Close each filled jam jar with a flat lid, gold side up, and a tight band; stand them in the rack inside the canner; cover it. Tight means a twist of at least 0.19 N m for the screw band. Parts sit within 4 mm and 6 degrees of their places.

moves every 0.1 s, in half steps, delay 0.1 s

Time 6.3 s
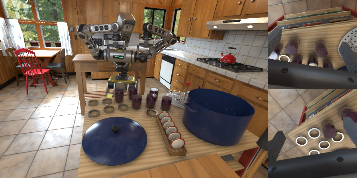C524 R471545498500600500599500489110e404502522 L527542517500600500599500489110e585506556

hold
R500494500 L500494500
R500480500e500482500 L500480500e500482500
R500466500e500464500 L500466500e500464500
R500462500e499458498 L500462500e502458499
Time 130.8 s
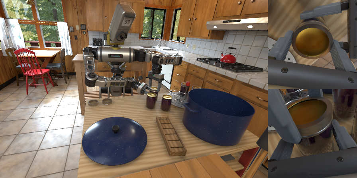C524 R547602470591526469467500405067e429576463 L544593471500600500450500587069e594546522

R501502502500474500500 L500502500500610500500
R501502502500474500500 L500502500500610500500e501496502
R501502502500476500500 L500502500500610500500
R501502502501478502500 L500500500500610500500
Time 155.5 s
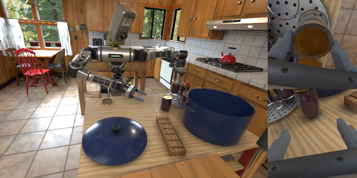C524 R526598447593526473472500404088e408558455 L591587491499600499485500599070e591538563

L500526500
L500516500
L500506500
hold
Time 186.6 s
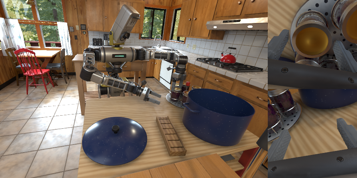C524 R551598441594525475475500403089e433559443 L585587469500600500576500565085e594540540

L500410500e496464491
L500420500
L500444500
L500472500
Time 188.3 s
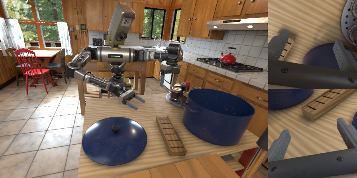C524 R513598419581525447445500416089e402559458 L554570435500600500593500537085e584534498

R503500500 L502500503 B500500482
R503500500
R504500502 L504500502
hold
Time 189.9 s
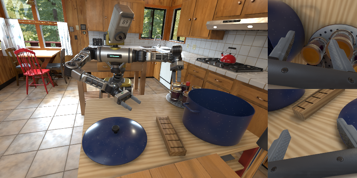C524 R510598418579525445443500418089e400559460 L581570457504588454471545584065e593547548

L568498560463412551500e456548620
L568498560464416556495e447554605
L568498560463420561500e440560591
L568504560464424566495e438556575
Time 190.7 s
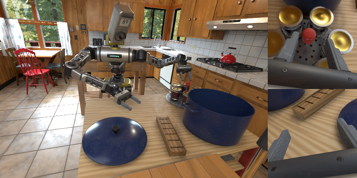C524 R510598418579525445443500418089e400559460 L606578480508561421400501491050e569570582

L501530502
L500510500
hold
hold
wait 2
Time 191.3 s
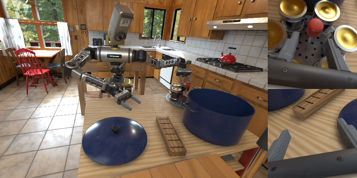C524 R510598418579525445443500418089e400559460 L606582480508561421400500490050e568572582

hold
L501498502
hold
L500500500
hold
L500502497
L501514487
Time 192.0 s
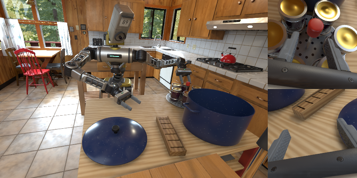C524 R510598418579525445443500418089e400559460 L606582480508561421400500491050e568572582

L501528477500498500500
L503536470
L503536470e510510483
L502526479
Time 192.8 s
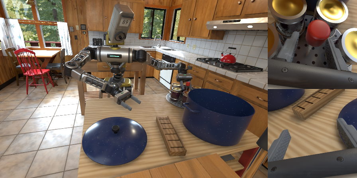C524 R510598418579525445443500418089e400559460 L607591472508561421401500490050e571573579

L500500500500500500460
L500500500500500500460
L500500500500500500460
L500500500500500500489
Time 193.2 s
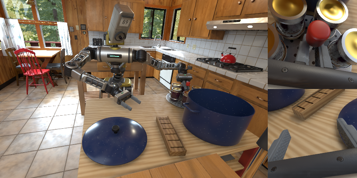C524 R510598418579525445443500418089e400559460 L607591472508561421401500490008e571573578

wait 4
L500494500498500501500
L500488500
L500476500496500501500
L500464500494500499500
L500448500
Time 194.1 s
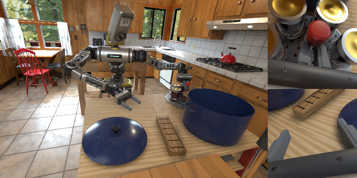C524 R510599418579526445443500418089e400559460 L607591472508561421401500490007e571573579

L499434498e508494494
L496424498e508494494
L496410505e511490492
L497400507e514484492
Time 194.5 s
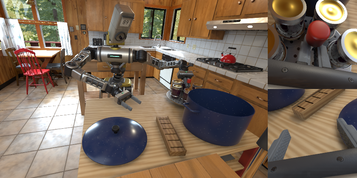C524 R510599418579526445443500418089e400558460 L607582472507561421401499490008e574570577

L499400506
L497402502
L498398501
L500394503e526482474
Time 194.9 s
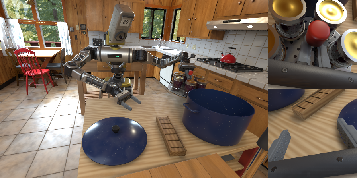C524 R510599417579526445443500418089e400559460 L607565472507561421400499490008e579564574

L501396504
L501400504
R497498502 L500406503
L499418498
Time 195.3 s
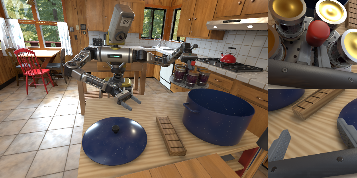C524 R510599418579526445443500418089e400559460 L607548472507562422400499490008e584558567

L499430491
L500444480e518486470
L504454468e519486464
L503466453e517486463
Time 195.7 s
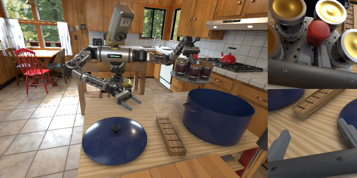C524 R510599418579526445443500418089e400559460 L608538468507561421400499490008e588554560

L505472442e516482464
L504476433e517478455
L506476426e517480448
L506476419e517474438
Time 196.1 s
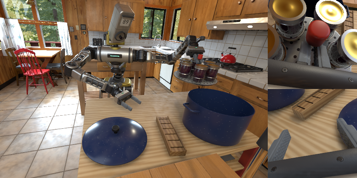C524 R510599418579526445443500418089e400559460 L610538454508561421401499490008e592549550

L508472413e512472435
L506472409e509474427
L508470408
L507470411
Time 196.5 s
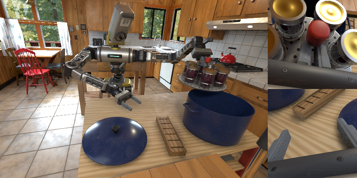C524 R510599417579526445443500418089e400559460 L612538433508561421401499490008e594543534

L507470414
L505468418
L505468425
L504466433
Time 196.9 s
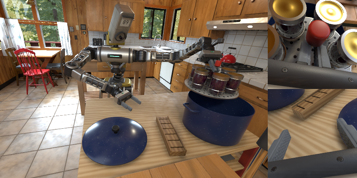C524 R510599417579526445443500418089e400559460 L615539413508562422400499490008e592538516

L503466443
L502464454
L500466466
L498466480e487486475
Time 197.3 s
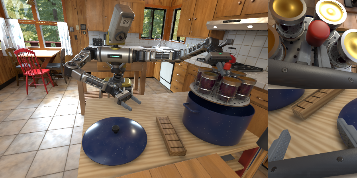C524 R510599417579526445443500418089e400559460 L617539399508561422401500490008e588535503

L497466490e491488487
Le496494495
hold
hold
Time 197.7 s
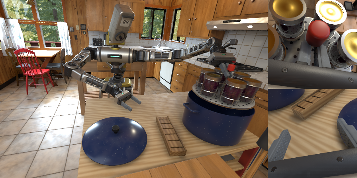C524 R510599417579526445443500418089e400559460 L617539396508561421401500490008e586534500

hold
L492480506490500500500
L491492504489500498500
L492506506492500499500
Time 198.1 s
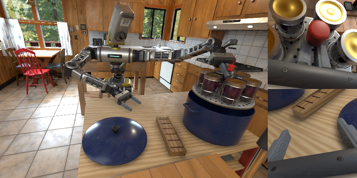C524 R510599417579526445443500418089e400559460 L616541396508559420401500490008e587535502

L495510506492500499500e511508519
L495518506e511510519
L497524507494500499500e509512516
L497536507e509514513
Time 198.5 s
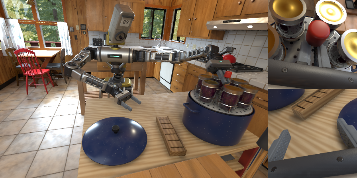C524 R510599417579526445443500418089e400559460 L616550395508559419401500490008e589539506

L498542504497498500500e505512511
L498546504
L498544504497500500500
L498546504
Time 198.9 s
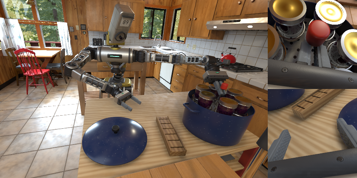C524 R510599417579526445443500418089e400559460 L616567395508560420401500489008e590543508

L498544501497500500500
L500532503497498500500
L500516503
L498490504496500498500
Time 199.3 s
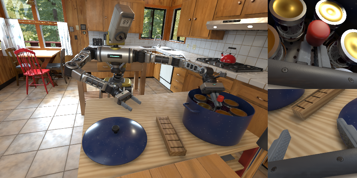C524 R510599417579526445443500418089e400559460 L617582395508562422401499490008e590546507

L498472504
hold
hold
L497474502493498500500
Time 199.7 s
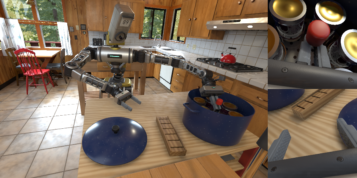C524 R510599417579526445443500418089e400559460 L617584395508562422400500490008e590546507

L497482502
L496486505
L497482510
L498480511
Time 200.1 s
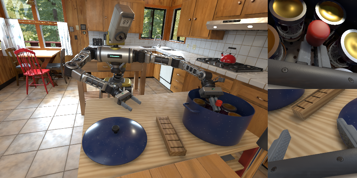C524 R510599417579526445443500418089e400559460 L617587395508562422401500490008e590547507

L498482511
L497488510
L496494508500498500500
L496498505
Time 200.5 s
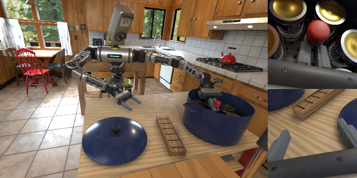C524 R510599418579526445443500418089e400559460 L617589397509560420401500489008e591548509

L500500503
L500498503
hold
hold
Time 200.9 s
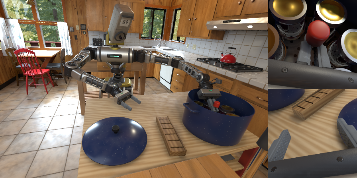C524 R510599418579526445443500418089e400559460 L617589397509560420401500489008e590548509

L499510498503500500540
L499510498503500500540
L498512501506502501532
hold
L499498508
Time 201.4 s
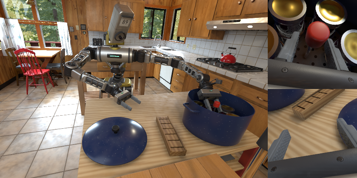C524 R510599418579526445443500418089e400559460 L616590396508560421401500489050e590548508

L497482517
L499464526
L498448531
L500428534
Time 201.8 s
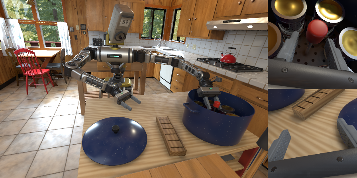C524 R510599418579525445443500418089e400559460 L616584400508561421401500489050e592546514

L505406534
L509392530500500500500
L510388527
L509402523
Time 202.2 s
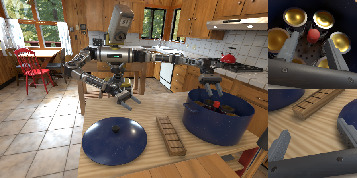C524 R510599418579525445443500418089e400559460 L617563408509561421401500489050e593542519

L507430517
L504460509
L501482502
hold
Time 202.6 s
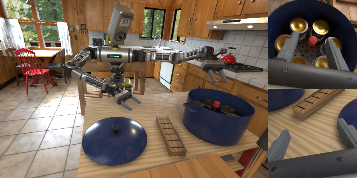C524 R510599418579525445443500418089e400559460 L619550411508561421401500489050e593541519

hold
L500502500
B500500497
B500500485
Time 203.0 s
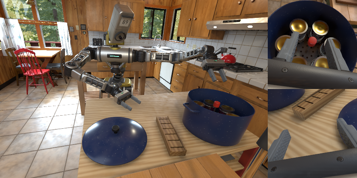C524 R509599418579525444443500418089e400559461 L618550410508561421401500490050e593541518

B500500469
R496500498 L495500496 B500500455
B500500443
B500500435
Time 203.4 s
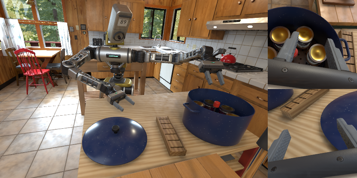C524 R493599413571526435433500426089e389559470 L600550392498561421400500502050e588541502

L499498498 B500500431
B500500432
B500500436
B500500445
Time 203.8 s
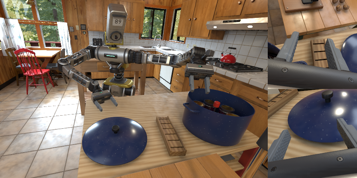C524 R465599410557525422419500441089e375559487 L565550367482561423403500523050e577541477

B500500456
L503500500 B500500471
L504500502 B500500486
R504500499 L507500503
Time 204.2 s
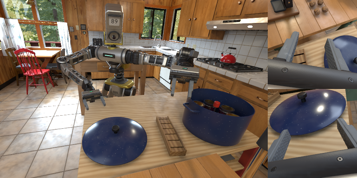C524 R452599411549525417414500450089e370559495 L547550358475561425405500532050e570541467

hold
hold
hold
L479512505506492501503
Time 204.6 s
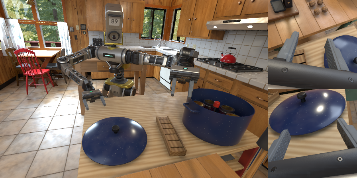C524 R452599410549525417414500449089e370559495 L548550358475561425405500532050e570541467

L455528510512482503500
L426546514521470505500
R500500500 L405558519525462504500
L396564523525456504500
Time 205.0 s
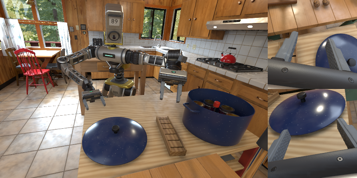C524 R452599410549525417414500450089e370559495 L531561362490572431400494507053e567542463

L394566525522452504500
L394564525520448503500
L393564526518448502505
L393564526514448499500e406504432
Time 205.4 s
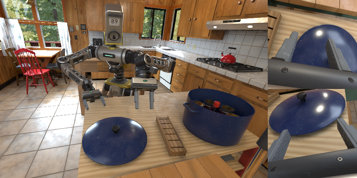C524 R452599410549526417414500450089e370559495 L507575368514581443405494469058e553543450

L394562525510448497500e394504436
L396562523506448495500
L400562523504450495500
L427558518501464494500
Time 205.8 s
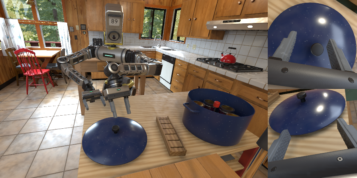C524 R452599410549525417414500450089e370559495 L487587372534583455421499439058e528546438

L458546510499478496500
L484526505
L494508502
hold
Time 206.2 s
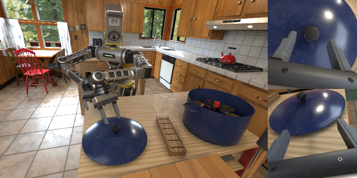C524 R452599410549525417414500450089e370559495 L482594374540582458428500431058e520549437

hold
L507516493
L514534485501500502500
L517544483
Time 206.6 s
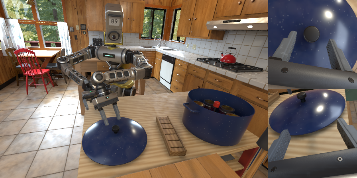C524 R452599410549525417414500450089e370559495 L483597372539582459428500431058e520550437

L515544484
L512534489
L507520493
hold
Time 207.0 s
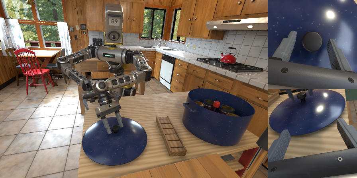C524 R452599410549526417414500450089e370559495 L486604370539582459428500431058e520553438

hold
L500500500500500500463
hold
hold
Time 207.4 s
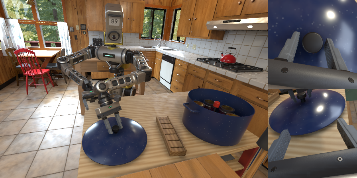C524 R452599410549525417414500450089e370559495 L486605370539582459428500431035e520553438

hold
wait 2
L503476500
L514450502
L540420508
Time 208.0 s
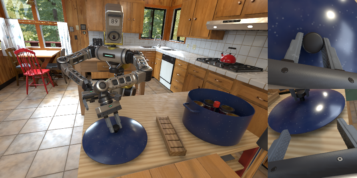C524 R452599410549526417414500450089e370559495 L487600370539582459427500431035e522551438

L566406516
L586404519
L594408521
L597410521
